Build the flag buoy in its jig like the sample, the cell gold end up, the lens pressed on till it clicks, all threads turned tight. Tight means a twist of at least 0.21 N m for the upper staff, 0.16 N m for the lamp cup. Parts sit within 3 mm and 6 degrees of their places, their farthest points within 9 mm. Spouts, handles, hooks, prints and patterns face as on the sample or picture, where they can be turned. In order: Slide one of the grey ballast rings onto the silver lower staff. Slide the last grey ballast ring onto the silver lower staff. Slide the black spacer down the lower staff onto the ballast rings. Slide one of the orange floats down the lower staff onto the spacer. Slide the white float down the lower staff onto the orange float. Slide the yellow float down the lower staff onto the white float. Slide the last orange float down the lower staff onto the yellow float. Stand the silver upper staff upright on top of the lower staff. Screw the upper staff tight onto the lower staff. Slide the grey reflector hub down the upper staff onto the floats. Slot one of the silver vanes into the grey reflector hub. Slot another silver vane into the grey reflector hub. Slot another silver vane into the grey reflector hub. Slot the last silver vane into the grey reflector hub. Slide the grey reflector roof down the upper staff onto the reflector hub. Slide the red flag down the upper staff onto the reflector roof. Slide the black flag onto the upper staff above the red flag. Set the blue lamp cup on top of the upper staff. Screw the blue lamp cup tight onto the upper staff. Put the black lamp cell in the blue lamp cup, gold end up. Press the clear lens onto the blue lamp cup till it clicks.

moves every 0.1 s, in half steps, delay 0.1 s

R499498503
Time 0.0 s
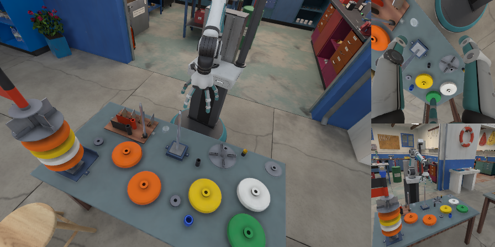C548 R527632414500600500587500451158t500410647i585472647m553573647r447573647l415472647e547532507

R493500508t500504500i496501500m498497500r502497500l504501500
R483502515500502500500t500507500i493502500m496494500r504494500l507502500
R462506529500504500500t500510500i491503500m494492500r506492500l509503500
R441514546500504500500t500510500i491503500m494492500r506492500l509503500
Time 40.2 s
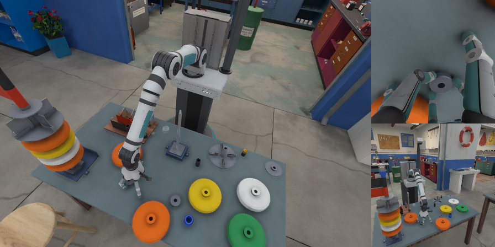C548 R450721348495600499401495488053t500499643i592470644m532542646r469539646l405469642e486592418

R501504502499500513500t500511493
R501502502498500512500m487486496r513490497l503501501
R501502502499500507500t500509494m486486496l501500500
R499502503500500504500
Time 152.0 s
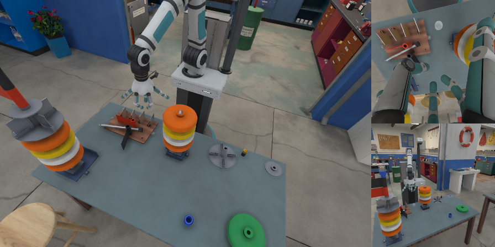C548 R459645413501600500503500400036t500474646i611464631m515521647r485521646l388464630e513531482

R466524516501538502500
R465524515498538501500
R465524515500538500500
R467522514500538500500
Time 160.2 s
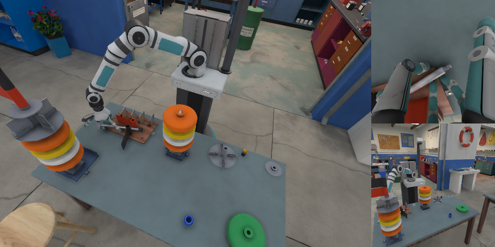C548 R385719437500600500512500599033t500476647i612463630m514519647r486520647l388464630e448581464

Rt500506500m496495500r503495500
Rt500506500m497496500r503495500
Rt500505500m497496500
Rt500506500m496495500r503496500
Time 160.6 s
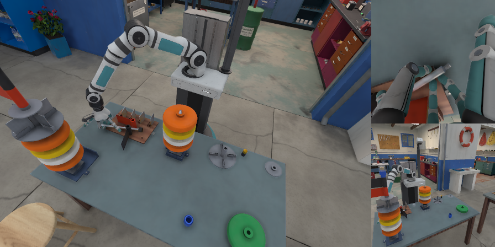C548 R385719437500600500512500599020t500483647i613463629m511514647r489515647l388464630e448581464

Rt500506500m496495500r503496500
Rt500501499m499499499r503496500
Rt500504497i499500500m498496497r501498498l500500499
Rt500507496i498501502m496493496r503496497l501500501
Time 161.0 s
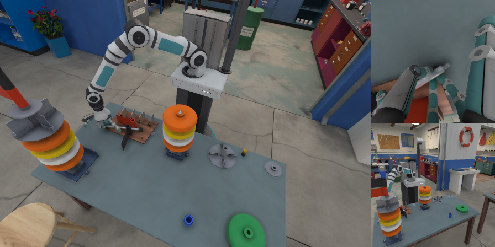C548 R385719437500600500512500599016t500484648i613463629m509513648r491513647l388464630e449581464

Rt500511495i495502505m495492496r504494496l504501504
Rt500511495i494502505m496492496l506502505
Ri493502506l507502506
Ri494502505r503494497l506502505
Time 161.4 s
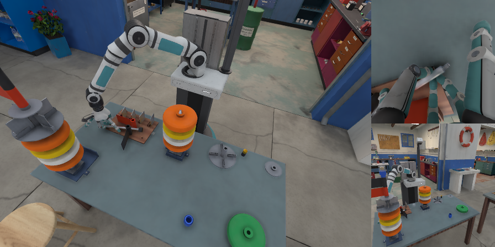C548 R385719437500600500512500599014t500485647i606465635m508512647r491513646l394466635e448581464

Ri494502504r502494497l506502504
hold
R503494501
R503484501i495502503m497492496l505501503
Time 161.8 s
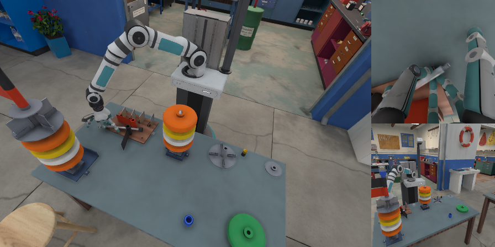C548 R385719437500600500512500599014t500485647i599468640m508512647r491513646l401468640e448581464

R504474500t500510494i494502503l506502503
R504466500
R506464500i496501502m498491496l504501502
R506464500i495501502l504501502
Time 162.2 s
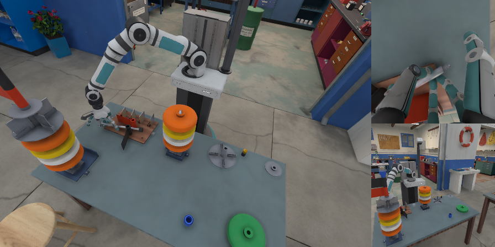C548 R386714437500600500512500599014t500485647i593470643m508512647r491513646l407470643e450578464

R506466500
R507466501
R509466501
R511466500r501494497l501501500
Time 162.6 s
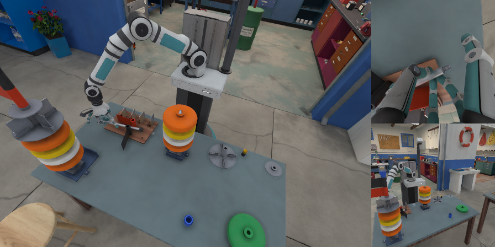C548 R387707437500600500512500599013t500485647i589471645m508512647r492513646l410470645e453573465

R511466500
R511466500
R513466499
R514468498
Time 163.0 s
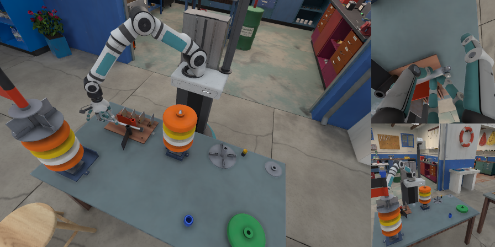C548 R389700436500600500512500599013t500485647i589471645m508512647r492512646l411471645e456568466

R513470499m499490495r500495498
R511476500
R507482501
R504490500
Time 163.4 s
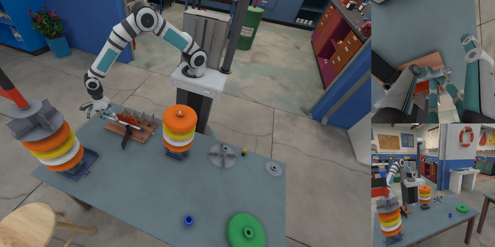C548 R391695436500600500512500599013t500485647i589471645m508512647r492511645l411471645e459563467

hold
hold
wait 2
R509486501
R515476500501500502500
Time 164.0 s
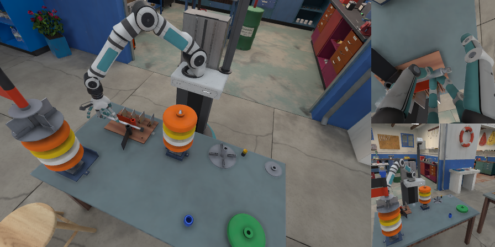C548 R391695436500600500512500599013t500485647i589471645m508512647r492511645l411471645e459563467

R521466498500500506500r499496499
R523462499500500506500
R527460497500500506500
R527462497502500506500
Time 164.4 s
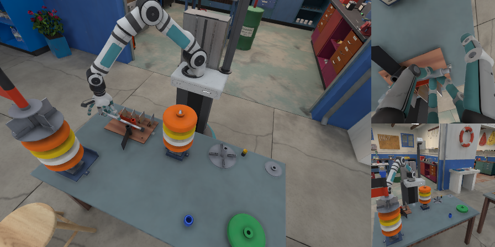C548 R396687435496600500512500599013t500485647i589471645m509512647r491511646l411471645e466555468

R529462497502500506500
R530464499500500504500
R532466498500500504500m498490495r501498499
R533466497500500506500
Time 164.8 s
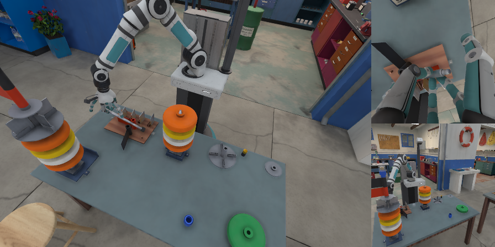C548 R401680435492600501512500599013t500486647i589471645m509512647r490511646l411471645e472550469

R533466497
R533468497502500504500
R535472496502500504500
R538472497t500510495m496489494r501500500
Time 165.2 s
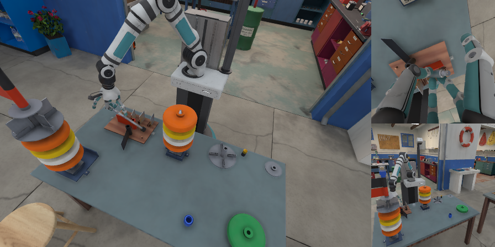C548 R408674434488599501512500599012t500486646i589471645m510512647r491510645l411471645e480544471

R538472497501500502500
R538474497501500502500t500509495m495490494r503497497
R538476497501500502500
R540478497t500507497m495491495r502499499
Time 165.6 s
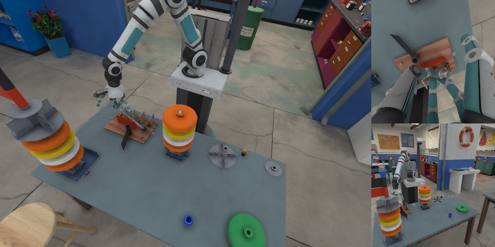C548 R416668433486599502512500599011t500487646i589471645m511512647r493509644l411471645e488540473

R540480497501500502500t500505497r499503502
R542480498i501500500l499499500
R542482498t500503498i504499499m495494496r499502501l497499499
R542484498i506499497l494498497
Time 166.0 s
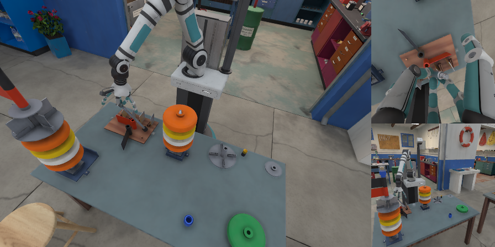C548 R425664432485599502512500599012t500487646i591470644m511512647r492511645l409471644e497535476

R542486496i506498497l494498497
R542488496i505499497l494498497
R543490495
R544492497i503499498m496495497l498499498
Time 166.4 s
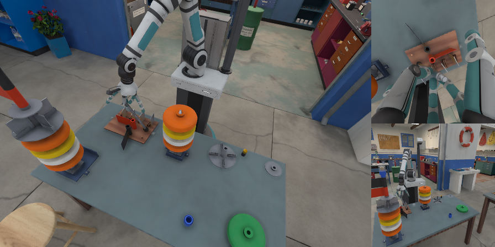C548 R434661431485599502512499599012t500486646i597469641m509512647r492511645l402468641e503533479

R544492497
R540494497i501500500
R532496498t501504498i499500500m496494497r500499500l500500501
R522498500i499500500r499500500l500500501
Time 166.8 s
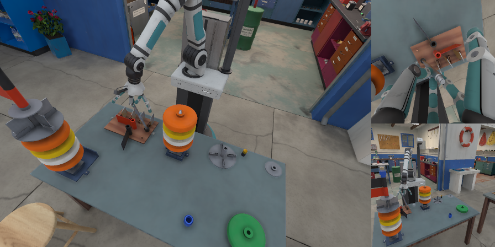C548 R443660430485599502512499599012t500487646i598468640m509512647r492511645l401468640e508532481

R511498500i499500500r500499500
R504500500r500501500
Rl499500499
Ri501500500
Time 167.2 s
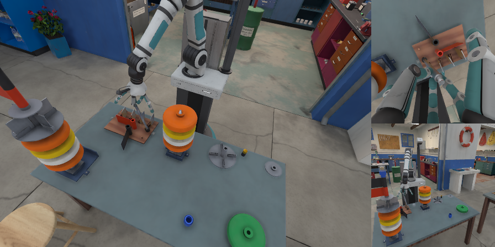C548 R444660429485599502512499599012t500487646i597468640m508512647r492511645l402468641e509531482

hold
hold
hold
R501496502498498501500
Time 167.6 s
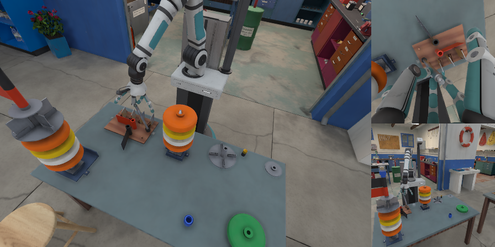C548 R444660429485599502512499599012t500487646i599468640m508512647r492511645l401468640e509531482

R501492502
R501492502499496503500
R500494500499496503500
R501498502497494503500
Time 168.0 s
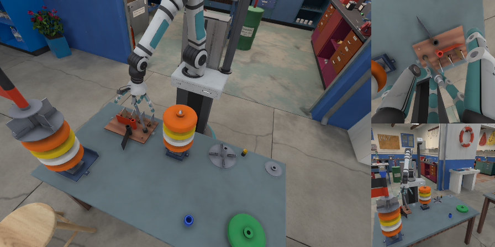C548 R444659429484599501510500600012t500486646i599468640m508513647r492511645l401468640e510531483

R501498502497494503500
R502498504499494503500
R503498501499496503500
R503498501499496503500
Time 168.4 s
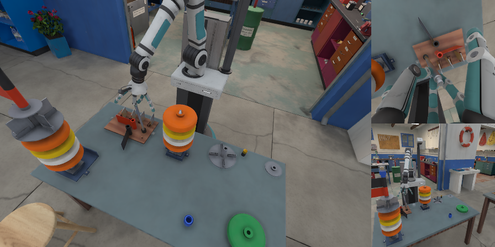C548 R444659430482598499506502600012t500486646i599468640m508513647r492511645l401468640e511531484

R501498502499494503500
R501498502497494503500
R501498502497494503500
R502498504499494503500
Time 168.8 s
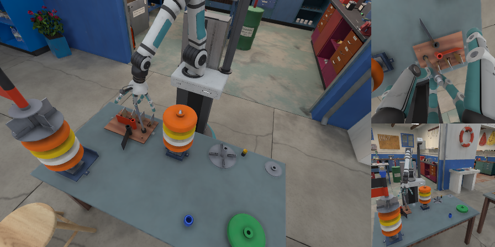C548 R445659429480598497502503600012t500486646i599468640m508513647r492511645l401468640e512531485

R503498503499496503500
R503498501499496503500
R501498502499494503500
R501498502498494505500
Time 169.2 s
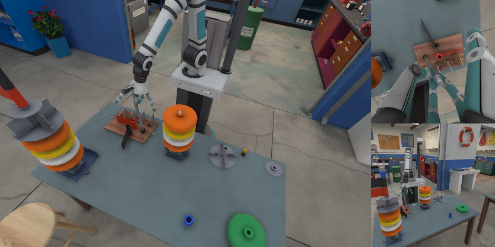C548 R445659430478597496497504600012t500486646i599468640m508513647r492511645l401468640e513530486

R501498502498494505500
R503498503499494503500
R501498502499496503500
R501498502499496503500
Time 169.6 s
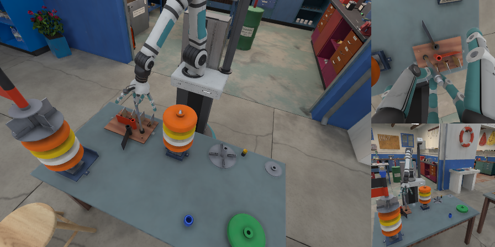C548 R445659430475597494494505600012t500486646i599468640m508513647r492511645l401468640e514530487

R501498502499494503500
R501498502499494503500
R501498502497494503500
R503500503
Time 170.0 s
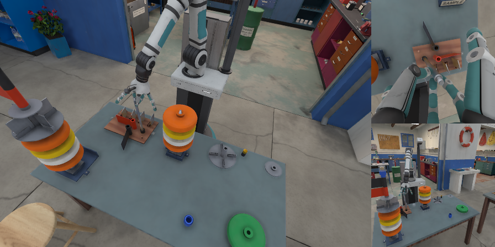C548 R445659430474596492490505599012t500486646i599468640m508513647r492511645l401468640e515530487

R503498503499496503500
R501498502499494503500
R501498502497494503500
R501498502499494503500
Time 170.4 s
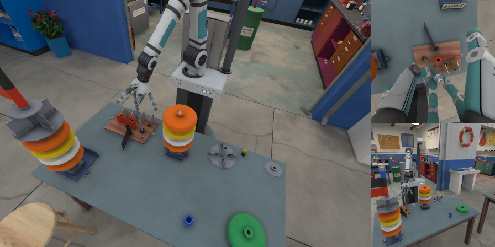C548 R446659430472595490486506599012t500486646i599468640m508513647r492511645l401468640e516530489

R501498502499494503500t500503499m498493497
R501498502499496503500
R501498502497496503500
R503498501497494503500
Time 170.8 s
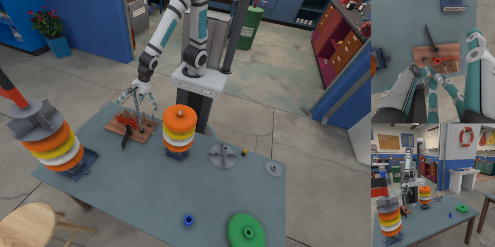C548 R446659430470595487482507598012t500486647i599468640m508512647r492511645l401468640e517530490

R503498503499494503500
R502498504499496503500
R501498502499496503500
hold
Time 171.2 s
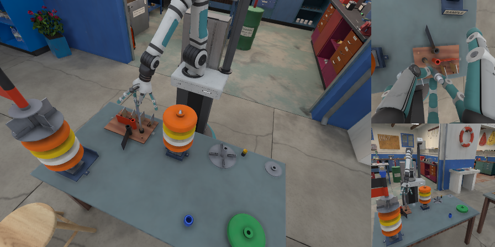C548 R447659430469594486478508597012t500486647i599468640m508512647r492511645l401468640e518530491

hold
R498498501500498500500
hold
hold
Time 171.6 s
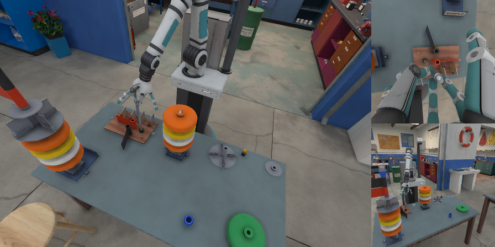C548 R446659430469594485476508597012t500486647i599468640m508512647r492511645l401468640e518530491

hold
hold
R501498502498500501500t500505497m499495497
R501498502496500502500
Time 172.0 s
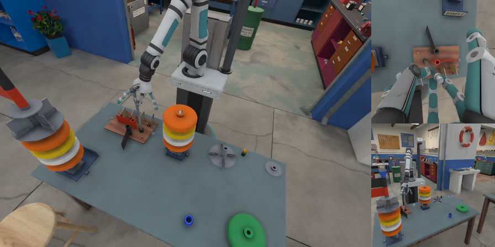C548 R446659430469594485476508597012t500486647i599468640m508512647r492511645l401468640e518530491

R500498504496500502500
R500500504
R501502502498500501500
R501504502
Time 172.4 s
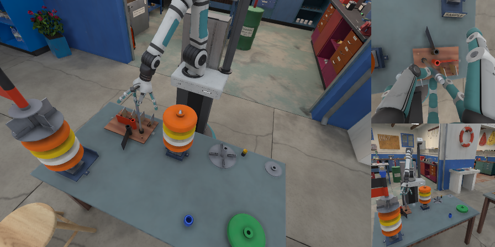C548 R446659430468593483476509597012t500487646i599468640m509513647r492511645l401468640e519529491

hold
hold
R500500500
hold
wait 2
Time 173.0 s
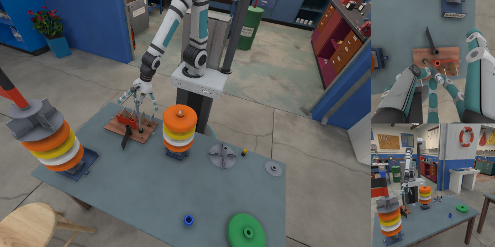C548 R447660430468593483476510597012t500486646i599468640m509512647r492511645l401468640e519529491

Rt500503499m497494497
hold
R498502501
hold
Rt500504498r500499500
Ri499500500m497494497r501499500l502500501
Rt500505497i497501502m496493496r501498499l504501502
Rt500504498m497494497
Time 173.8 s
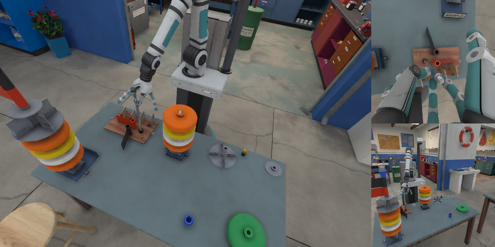C548 R446660430468593483476510597012t500486647i598468640m509512647r492511645l401468640e519529491

Rt500501499i501500500m499498499r500500499l499500500
Rt500499500m500501500r499501501l497499499
Rr498502501
Rt500499500m501501500r498502501
Rt500499500r499502500
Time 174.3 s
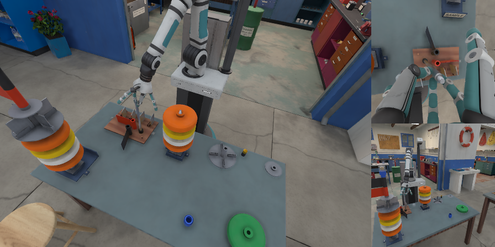C548 R446660430468593483476510597013t500485646i598468641m509513647r492510645l401468640e518530491

Rt500497500m502502500r498503500
Rt500493500i505498496m504505500r496507501l496499497
Rt500490500i509497493m505507499r493510501l493498494
Rt500489500i510496492m506509500r492511501l492497493
